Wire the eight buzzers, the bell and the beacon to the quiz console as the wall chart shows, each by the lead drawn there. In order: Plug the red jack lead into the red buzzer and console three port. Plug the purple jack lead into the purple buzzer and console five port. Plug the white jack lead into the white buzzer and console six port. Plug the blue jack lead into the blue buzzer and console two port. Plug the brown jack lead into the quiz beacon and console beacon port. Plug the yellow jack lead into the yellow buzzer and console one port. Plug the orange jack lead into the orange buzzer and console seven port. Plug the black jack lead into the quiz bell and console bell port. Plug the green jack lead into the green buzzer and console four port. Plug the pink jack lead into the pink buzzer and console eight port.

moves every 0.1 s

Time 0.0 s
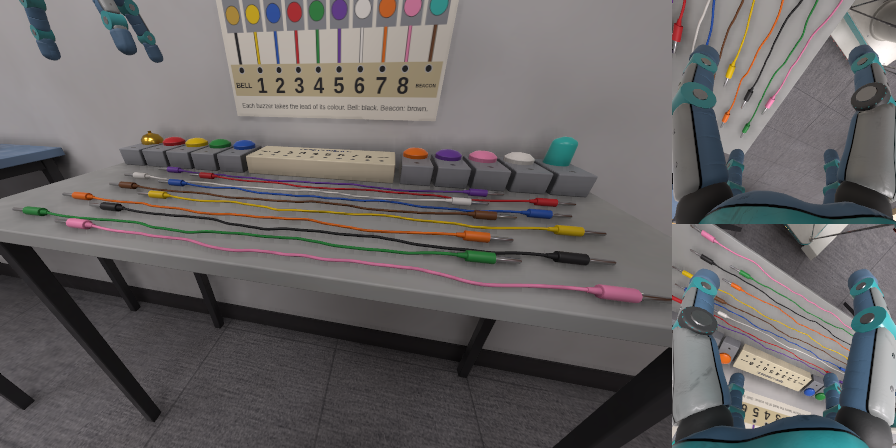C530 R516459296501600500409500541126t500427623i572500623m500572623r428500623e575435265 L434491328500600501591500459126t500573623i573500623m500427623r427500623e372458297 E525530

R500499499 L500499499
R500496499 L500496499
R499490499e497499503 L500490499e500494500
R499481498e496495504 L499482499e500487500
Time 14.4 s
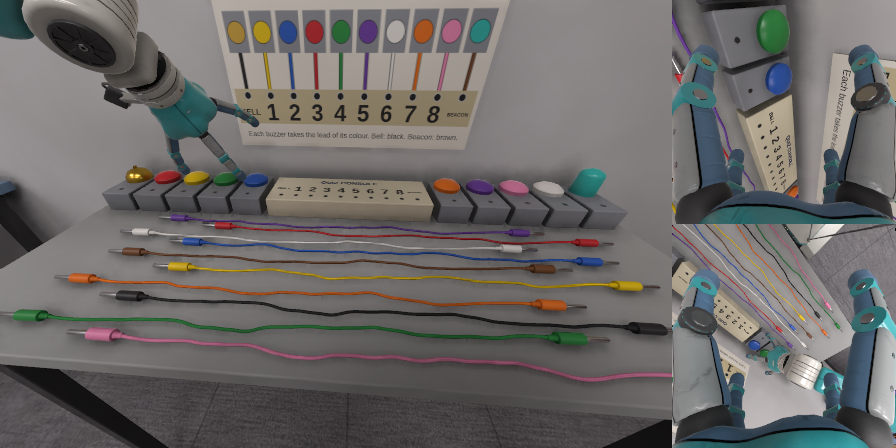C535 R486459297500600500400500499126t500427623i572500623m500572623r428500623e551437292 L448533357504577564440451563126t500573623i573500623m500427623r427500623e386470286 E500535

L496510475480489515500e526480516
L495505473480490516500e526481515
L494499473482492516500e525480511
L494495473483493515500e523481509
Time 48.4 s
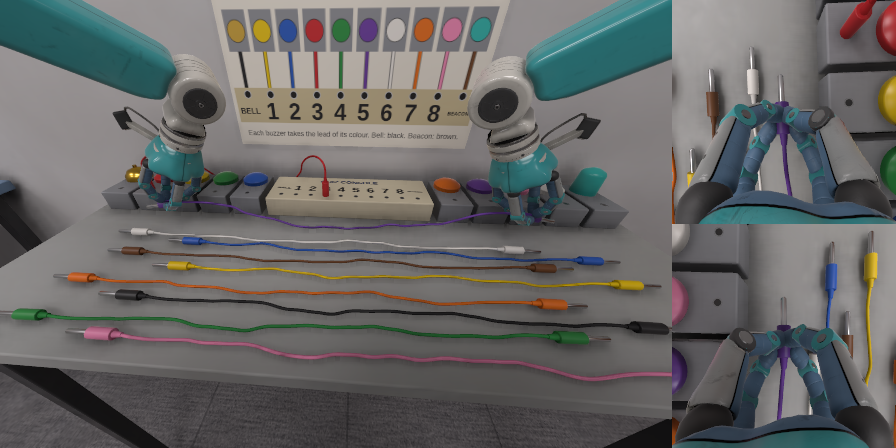C535 R582554338556583498439540431007t500494621i506500621m500515621r484500621e597473295 L421554350444583506449460576008t500504622i507500621m500484622r485500622e411475297 E500535

R499497499i485500491r516501492 L501497499t500489493i485500491m500518491r515499492
R499493500502501502500t500509494i485500490m500484491r517501491 L505493499501499498500t500488492i484500489m500519490r516499491
R500486501503503504500t500510493i484500489m500483490r518501490 L510486500502497496500i483500489m500520489r517499490
R500477501504505507500t500511493i483500488m500482490r519501489 L516477500504495493500t500487491i482500488m501520488r518499489
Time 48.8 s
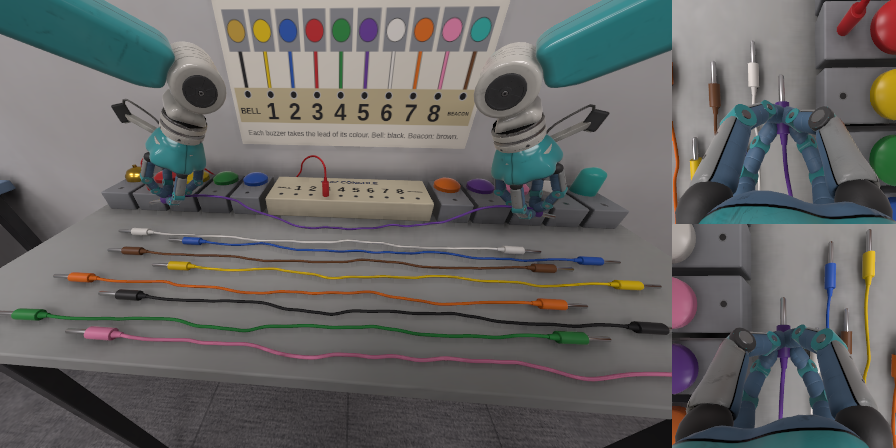C535 R582551338553585499435539434006t500495620i506500620m500515621r485500621e599471294 L424550350448585506445461574007t500504621i507500621m500484622r486500621e410473297 E500535

R499469502506506510500t500511493i482500487m500481489r520501488 L523469500505493490500t500486490i481500487m501521487r519499488
R499462503508508513500t500512492i481500486m500480488r521501487 L528462500506492487500i480500486m501522486r520499488
R499457503508509514500i480500485e515488492 L532458501507491486500t500485489i479500485m501524485r521499487e496476498
R500455503508509514500t500513491i479500484m500479487r523500486e523475484 L533456501508490485500t500484489i478500484m501525484r522499486e496476498
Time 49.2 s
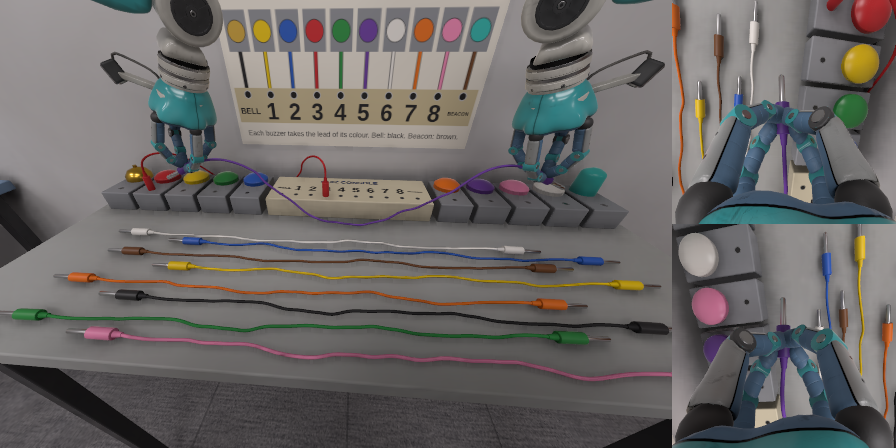C535 R581535340536593503422532447005t500495620i506500620m500514621r485500621e608463289 L437534351464593509430466563006t500503621i506500621m500484621r486500621e408465296 E500535

R500457503509509514500i478500484m500478486r523500485e521473483 L533458501507490485500m501525484r522499486e499479498
R499459504509509515500e519479483 L532460502507490486500i478500483m501525484r522499486e499483498
R499464505508509515500 L533464503507490486500t500485489m501525484r522499486e502488499
R500468509508510514500 L535468506508491485500m501525484r521498487e504490500
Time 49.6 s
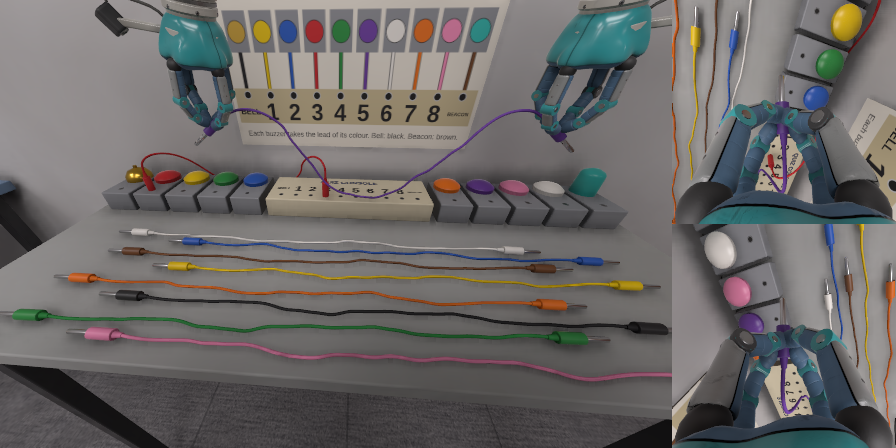C535 R580519343516598512410519462005t500496620i506500620m500514621r485500621e617453282 L451518353483597516415477548005t500503621i506500620m500484621r486500621e408457295 E500535

R500473510508510514500 L535474508508491485500m501525484r521498487
R500478512509509514500 L535479510507490485500m501525484r521498487
R500481514509509514500 L536481511507490485500m501525484r521498487
R500483514509509515500 L536482511508490485500m501525484r521498487
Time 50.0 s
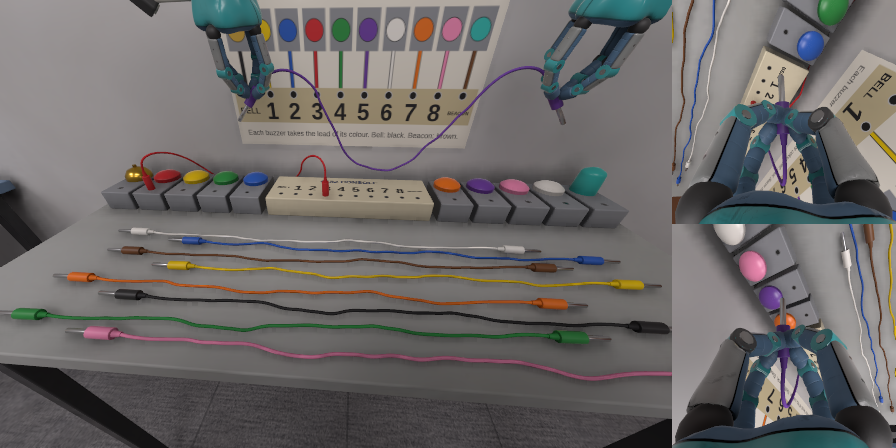C535 R579509349498597523403503477005t500496620i506500620m500514621r485500621e622451277 L467509357502597526406493533005t500503621i506500620m500484621r486500621e411455296 E500535

R500483514509509515500 L535483511508491485500m501525484r521498487
R500483514509509514500 L535483511508490485500m502525484r521498487
R500484514508509514500 L536484511507490485500m502525484r521498487e514499503
R499486513509510515500 L536486511508491485500m502525484r521498487e514499503
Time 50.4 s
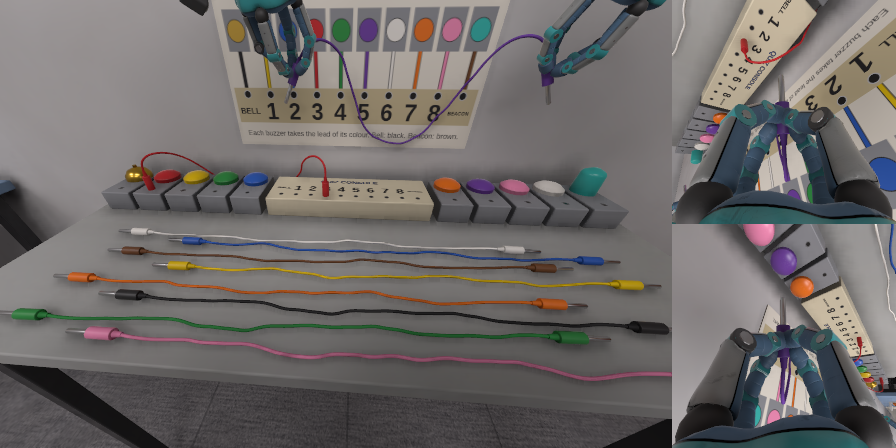C535 R579503356481591537402484490005t500496620i506500620m500514621r485500621e626453274 L483503363518591538402512519005t500503621i506500620m500484621r486500621e417455297 E500535

R500489512509510514500 L534488510508491486500m502525484r521498487
R499492511509509514500 L533492508508490486500t500484488m502526482r522498485
R499496510509509514500 L533496507508490485500t500485489m502525484r521497487
R499501508509509514500 L531501506507491485500m502525484r521497487
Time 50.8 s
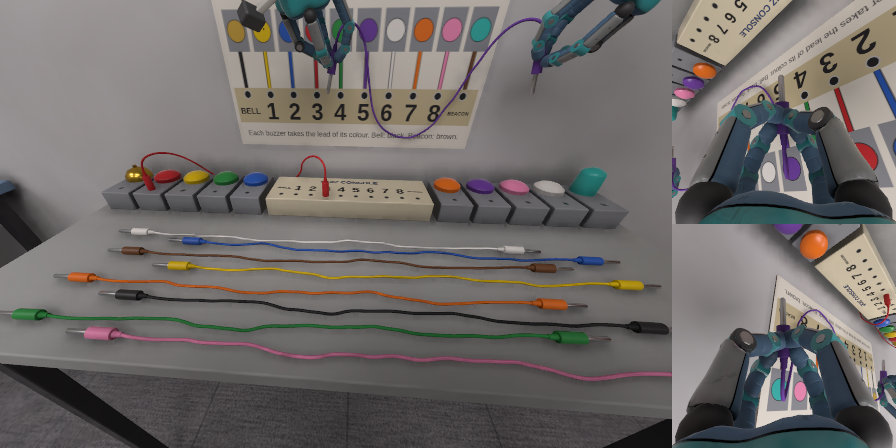C535 R578501361469580552407464500005t500496620i506500620m500514621r485500621e629455270 L498500367530581551405531507005t500503621i506500620m500484621r486500621e422457298 E500535

R499506507508508513500 L528506505507491486500m502525483r521497487
R500513505507507511500m499479487 L524513503506492488500m502525483r521497487
R500521503505505509500m499479487e504509497 L518521501505495491500t500484488i477500483m502526482r522497486
R499531501503504506500m499479487 L511531499503497495500t500485489i478500484m502525483r521497487
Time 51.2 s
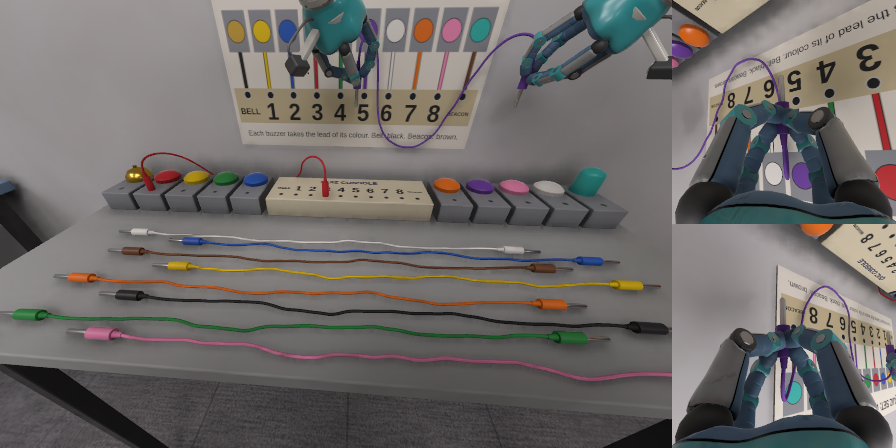C535 R578508364463570561414449505005t500496620i506500620m500514621r485500621e632459268 L507508369536571560411545501005t500503621i506500620m500484621r486500621e426464299 E500535

R499538499502502503500m499479487 L506538498502498497500m502525483r521497487
R499544496m499479487 L502543496m502525483r521497487e502525500
R500543493m499479487 L500543493m503525483r521497487e500523499
R500539489m499479487 L499539489m503525483r521497487e498522498
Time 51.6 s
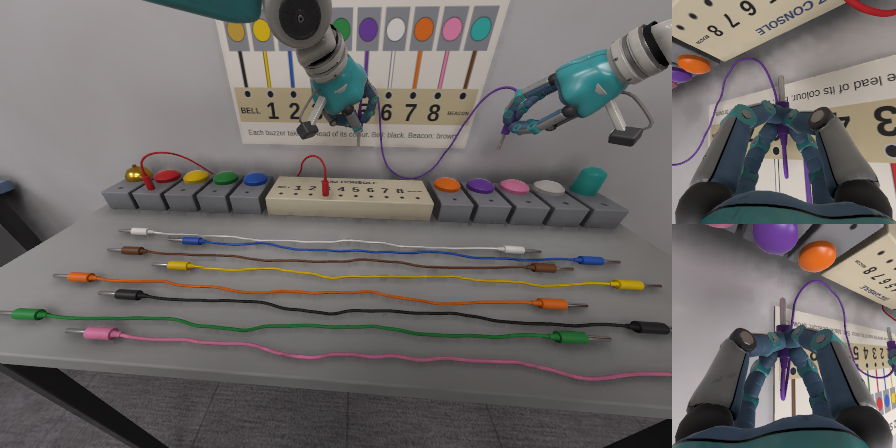C535 R577527362462568562415448505005t500496620i506500620m500514621r485500621e632467268 L508527367537570561411546500005t500503621i506500620m500484621r486500621e427474299 E500535

R499533485m499479487 L498533485m503525483r521497487e497522498
R499528481m499479487 L498528481m503525483r521497487e493518497
R499524481m499479487 L498523480m503525483r521496487
R499519484m499479487 L499518483m503525483r521496487
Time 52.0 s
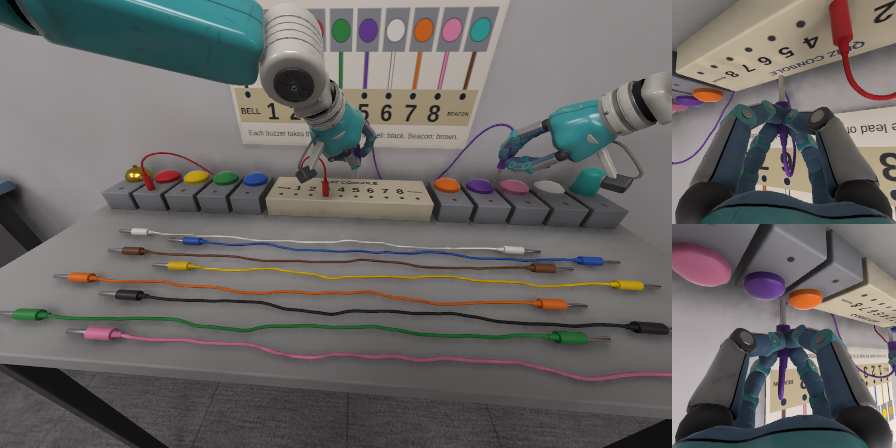C535 R577539354462568562415448505005t500496620i506500620m500514621r485500621e634472266 L508539360537570561411546500005t500503621i506500620m500484621r486500621e425482298 E500535

R499514488m499479487 L499514487m503525483r521496487
R499510492m499479487 L499510492m503525483r521496487
R499506496m499479487 L499506496m503526483r521496487
R500502498m499479487 L500502498m503526483r521496487
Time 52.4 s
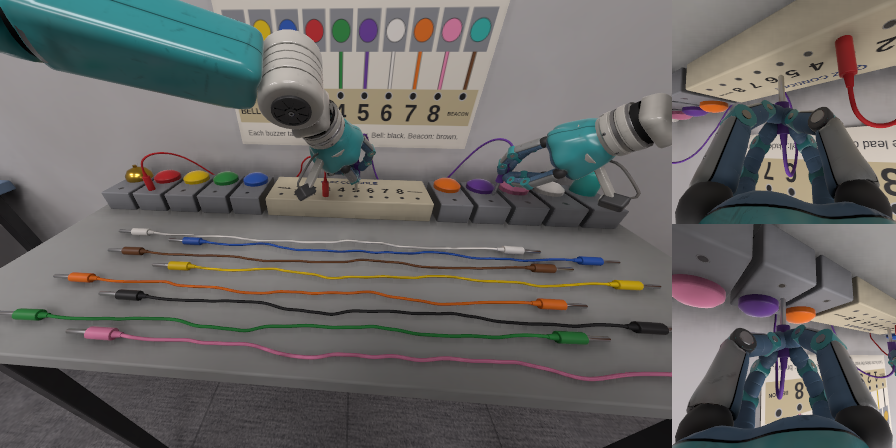C535 R576544352462568562415448505005t500496620i506500620m500514621r485500621e635476265 L507543357537570562411546500005t500503621i506500620m500484621r486500621e424486298 E500535

Rm499479487 Lm503526483r521496487
Rm499479487 Lm503526483r521496487
Rm499479487 Lm503526483r521496488
R500498499500500499500m499479487 L500499499m504526483r521496488
R501500499498500499500m499479487 L500500500497500501500m504526483r521496487
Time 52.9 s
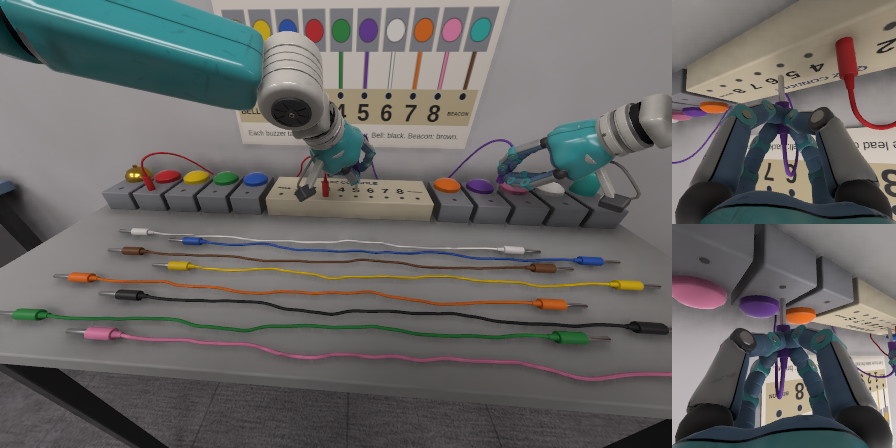C535 R576544352462569562415448505005t500496620i506500620m500514621r485500621e635476264 L507543357537570561411546500005t500503621i506500620m500484621r486500621e424486297 E500535

R501502499497500499500m499479487 L500502500496500502500m504526483r521496487
R501504499m499479487 L500503500m504526483r521495487
R500505499m499479487 L500504500m504526483r521495487
R499504501m499479487 L501504501m504526483r521495487
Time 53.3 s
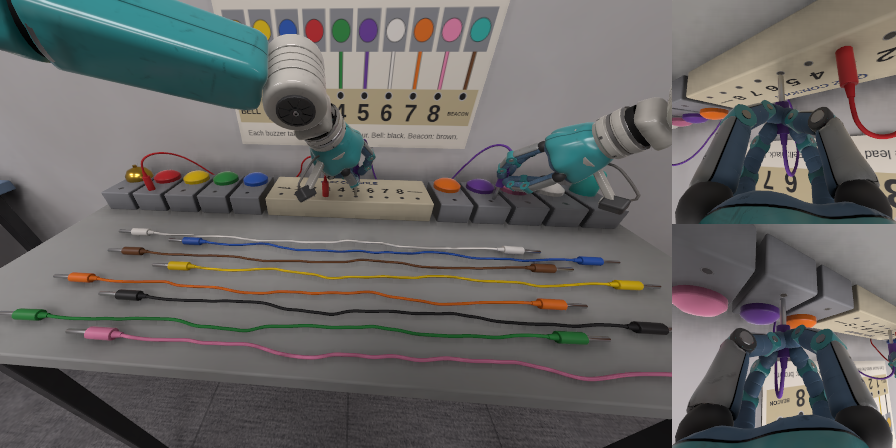C535 R577546352463571560414449507005t500496620i506500620m500514621r485500621e634476266 L507546358535573559411545499005t500503621i506500620m500484621r486500621e425486298 E500535

R498505502m499479487 L502504502m504526483r521495487
R499507500m499479487 L501506500m504526483r521495487
R500509499m499479487 L500509499m504526483r521495487
R501511499m499479487 L500512499m504526483r521495487
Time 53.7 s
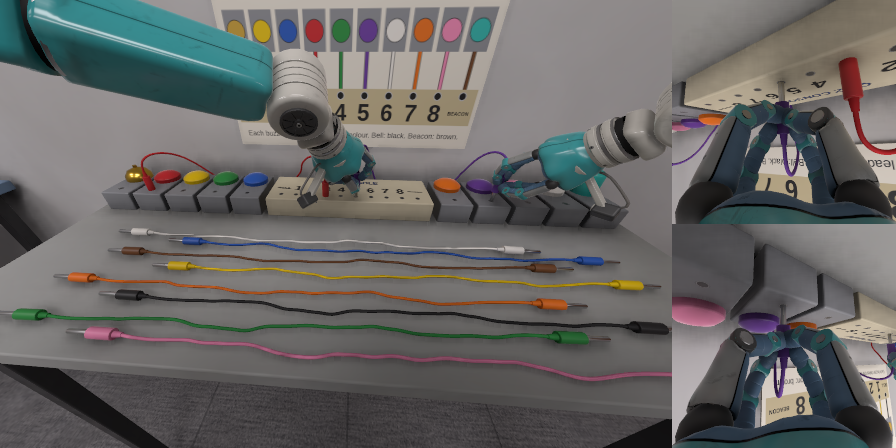C535 R576549352463571560414449507005t500496620i506500620m500514621r485500621e633479267 L508549358535573559411545499005t500503621i506500620m500484621r486500621e427488297 E500535

R501514499t500513490i478500483m499478486r524500484 L500515499i477500483m504526482r522495486
R501518499t500516488i475500479m499475483r527500481 L500517499499500500500t500482486i474500479m504530478r525495482
R501517499t500518486i472500475m499472479r530500477 L499517499t500480483i471500475m504532474r528495479
R501516499t500519485i470500472m499470477r532500475 L500516500t500479482i470500472m504534472r530496477
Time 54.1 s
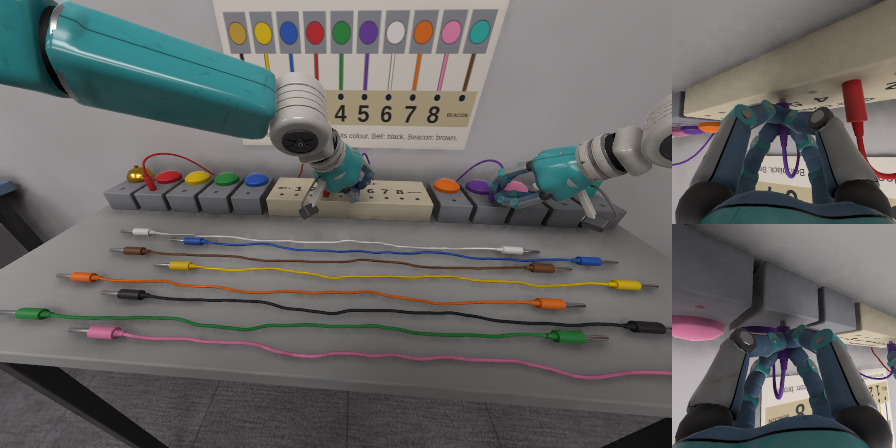C535 R576554353463570561414449506004t500496619i506500620m500514620r485500621e633482267 L508554359536572559411545499004t500502620i506500620m500485621r487500621e428492297 E500535

R501512500m499470477 L500512500m504533472r530496477
Rm499470477 Li470500473m500532475r531500475
R501506499m499470477 L500506499
R500500499m499470477 L500500499
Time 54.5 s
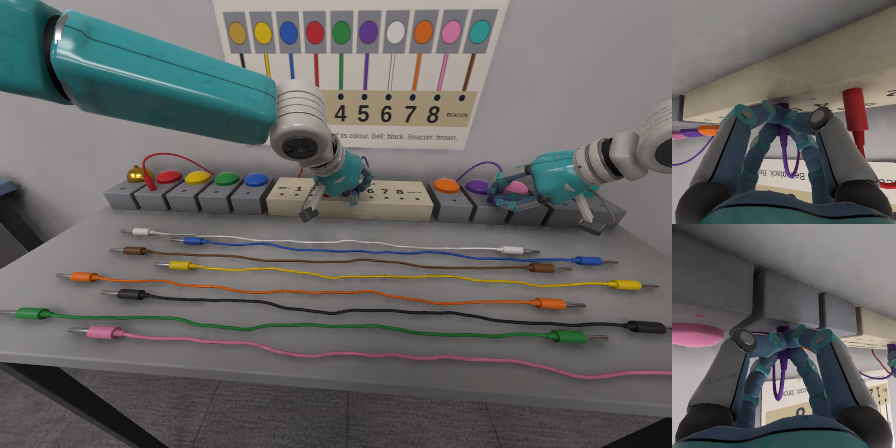C535 R576555353462570561414449506004t500497619i506500620m500514620r485500621e632483267 L508554359536572559411545499004t500502620i506500620m500485621r487500621e428492297 E500535

R500496499m499470477 L500496499
R500498499m499470477 L500498499
R500500499t500515488i474500478m499474482r527500481 L500500499t500480484m500532476
Rt500512492i479500484m499479487r522499486 Lt500485489i477500482m500525483r523500483
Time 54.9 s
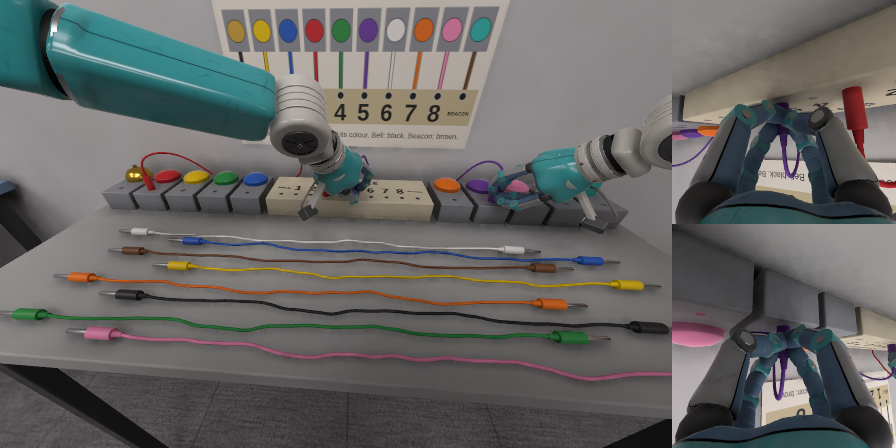C535 R576554352463570560414449507004t500497619i506500620m500514621r485500621e632482267 L508554358536573559411545498004t500502620i506500620m500485621r487500621e428491296 E500535

Rt500512491i478500483m499478486r523499485 Li477500483m500525484r523500484
Rt500515489i475500479m499475483r527499482 Lt500483487i474500479m500528481r526500481
Rt500517486i472500475m499472479r530500478 Lt500481484i471500475m500531477r529500477
Rt500512492i480500485m499480488r521500487 Lt500487490i479500485m500522486r521500486
Rt500503498i495500497m500495498r505500498 Lt500497498i495500497m500506497r505500497
Rt500499500i501500500m500501500r499500500 Lt500501500i501500500m500499500r499500500
Rt500497500i502500500m500502500r498500500 Lt500503500i502500500m500498500r498500500
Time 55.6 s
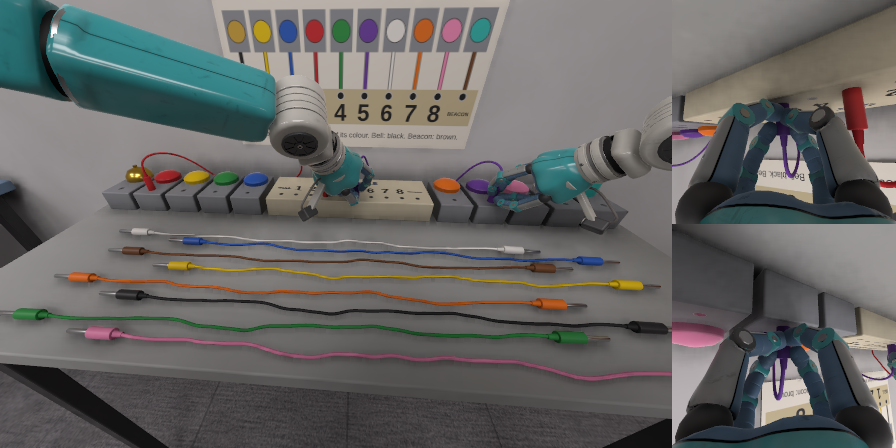C535 R576554352463570560414449507008t500495620i508500621m500516621r483500622e632482267 L508554358536573559411545498008t500504621i509500621m500483622r485500622e427492296 E500535

R500500500t500497500i503500500m500503500r498500500 L501500500t500503500i502500500m500497500r497500500
Rt500493500i506500500m500505500r496500500 Lt500507500i505500500m500495500r495500500
R500499500t500487502i512500501m500511501r489500501 Lt500515502i511500501m500488501r487500501
Rt500487502i512500501m500513501r488500501 Lt500515502i511500501r486500501
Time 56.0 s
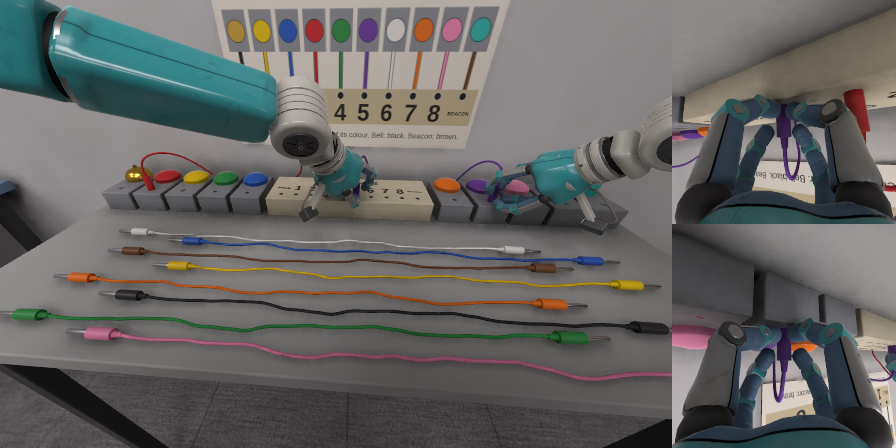C535 R576555352463571560414449507025t500485621i515500621m500523622r476500622e632482267 L508554358536573558411545498026t500514622i514500621m500475622r477500622e428492296 E500535

Rt500490502i509500501m500507501r493500501 Lt500512502i510500502m500494501r492500501
Rt500492502i507500502m500500501r500500501 Lt500508501i509500502m500501501r500500501
R501499498t500493503i506500502m500498501r502500501 L499499498t500507502i509500502m500505501r505500501e499497501
R503496495t500499501i498500500m500496499r505500499 L497496496t500507502i509500502m500505500
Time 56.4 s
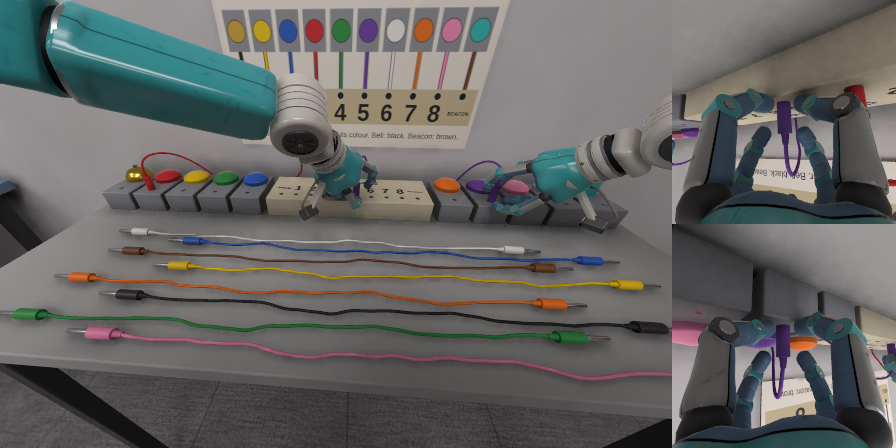C535 R576554352463570561414449506034t500479622i522500623m500527623r473500623e633482267 L508553358536573559411545499035t500522622i522500622m500474623r474500623e428491297 E500535

R506491491t500505498i490500496m500490496r511500496 L494491492t500506502i508500502
R509483486t500497501i501500500m500497500r503500500 L490483486t500505502i502500501
R510478482499500499500r500500501 L488478482500501501500t500501500i498500500
R509478482498498497500 L485478483499502503500t500498499i496500499
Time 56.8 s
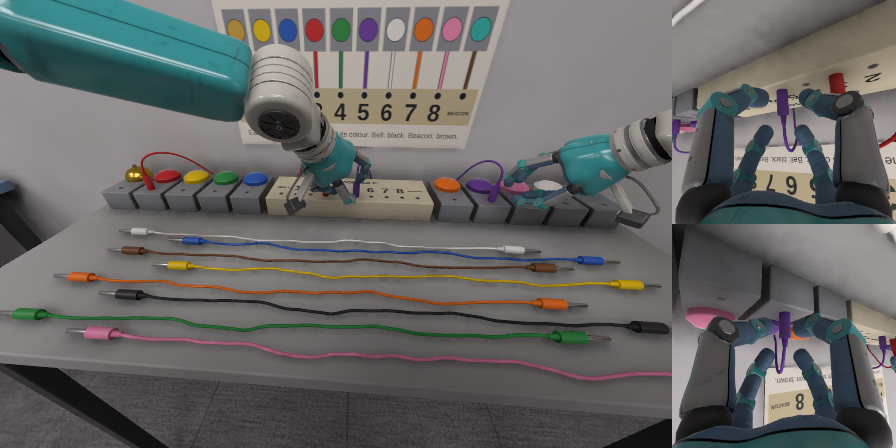C535 R580547346464572560413450507032t500477623i521500622m500523622r478500623e637477262 L504547352535573558410544499037t500526624i526500624m500476623r476500623e421487297 E500535

R506482486496496494500 L484482487497504506500t500497499
R502487492494494491500e499477503 L482488493495507510500
R499492494492492489500e494481511 L481494497493508513500
R498494496491491487500 L480495498492509514500
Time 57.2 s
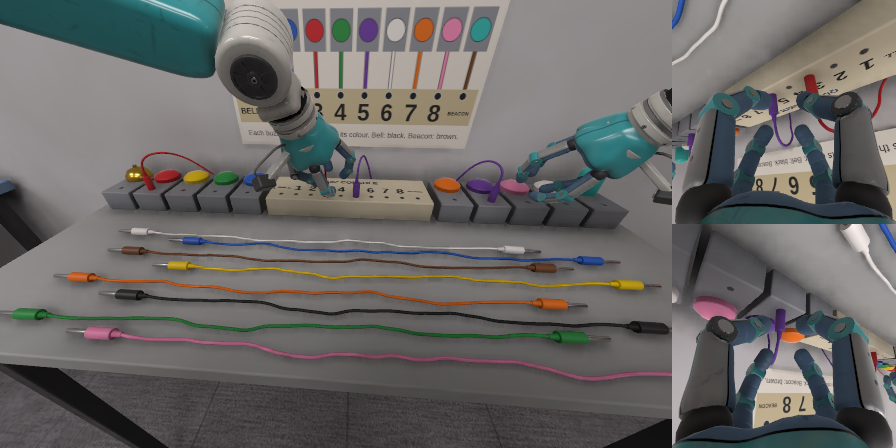C535 R582543342469582549407464502034t500476623i523500623m500523623r477500623e637467262 L496543349528583548405530505035t500524623i524500623m500476623r476500623e416477298 E500535

R497495497491491486500 L479496498492510514500
R496495497491491486500 L474495499493510514500
R495495496491490486500 L469496498493509514500
R495494495492490486500 L461495498493509514500
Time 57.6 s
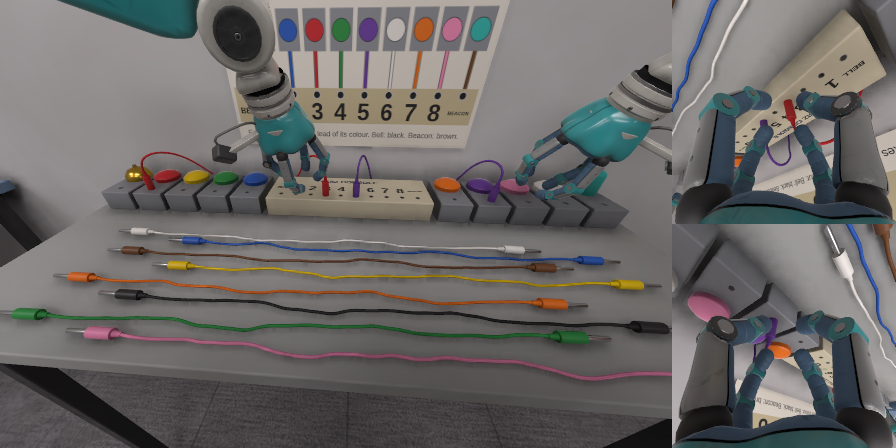C535 R580542340482592534402484492034t500476623i523500623m500523623r477500623e632464269 L483542348516592536402511517034t500524623i524500623m500476623r476500623e414470298 E500535

R495494494492491487500 L455495497492510514500e484484496
R494495493491491487500 L452495496492510515500
R494495493491491486500 L451495497493510515500
R495495493491491486500 L451496497493509514500
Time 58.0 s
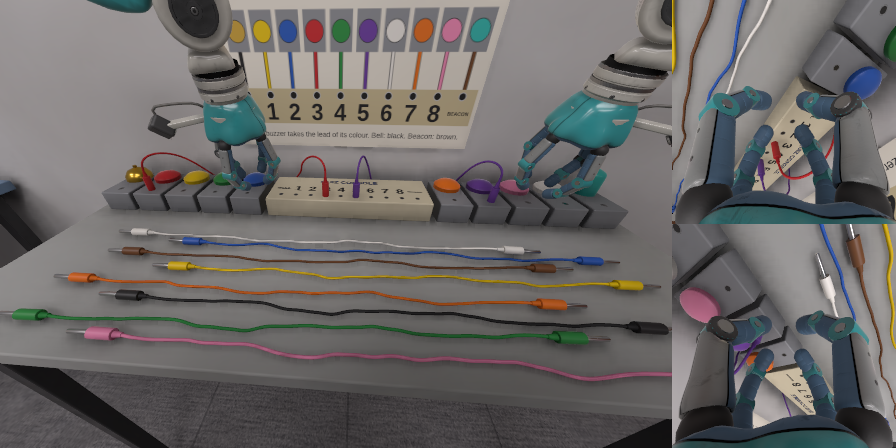C535 R578540338498598521402502479034t500476623i523500623m500523623r477500623e626462275 L462541346500597524405492531034t500524623i524500623m500476623r476500623e407464296 E500535

R494495493491491486500 L450494497493509514500
R494495493492491486500 L450494496493510514500
R494495493492491486500 L451495496492510515500e488491494
R494495493491491486500 L450496496492509515500e491490495
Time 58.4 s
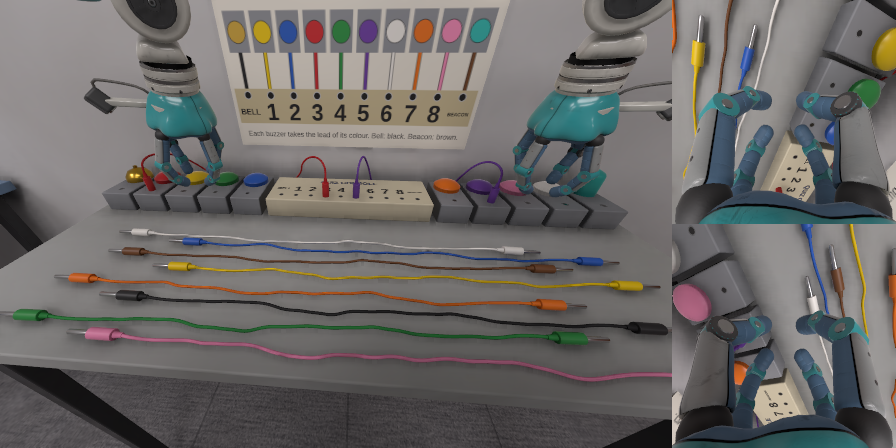C535 R577539335517598509408519464034t500476623i523500623m500523623r477500623e618460282 L440539345482597514414478546034t500524623i524500623m500476623r476500623e400461293 E500535

R494495493491491487500 L451496497493509514500
R494497492491491486500 L451496497493510514500
R494499493492491486500 L454498497493510515500
R494507494492491486500e473502516 L461507496493509515500
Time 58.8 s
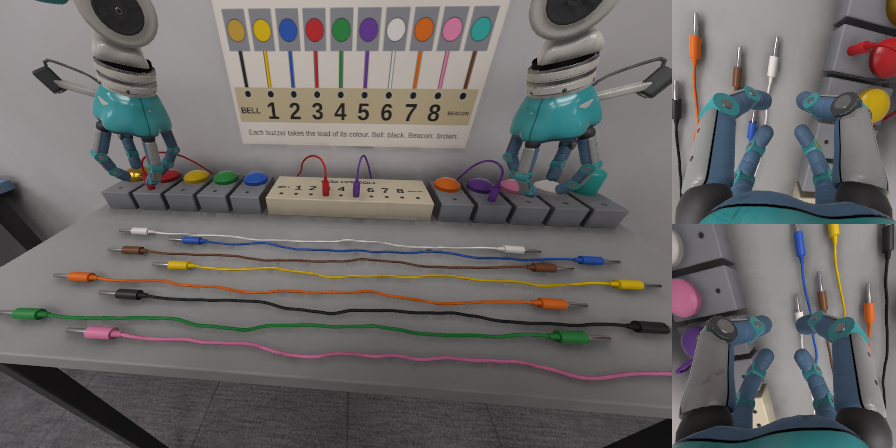C535 R575538332536593500420531449034t500476623i523500623m500523623r477500623e609459289 L419538344463593507428466561034t500524623i524500623m500476623r476500623e395458291 E500535

R496515495491491487500 L470516497493509514500
R497525497492492487500 L480524498493509513500
R498531497493493488500 L487529499494508512500
R498530497495494491500 L491529499495506509500
